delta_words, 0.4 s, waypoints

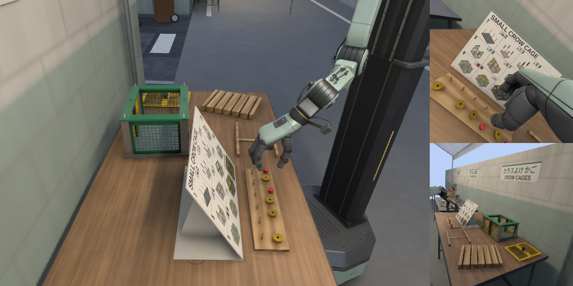R 190 583 774, -1 100 1, -100 -1 -8, 47, tips 19 23 149, 31 89 150, 8 89 149, -13 48 80. Base. Camera 737, 1 55 84, 100 -3 0

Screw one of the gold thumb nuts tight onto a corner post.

R right 12 down 3 near 24 tipaway 0 open 1t500500500r500500500
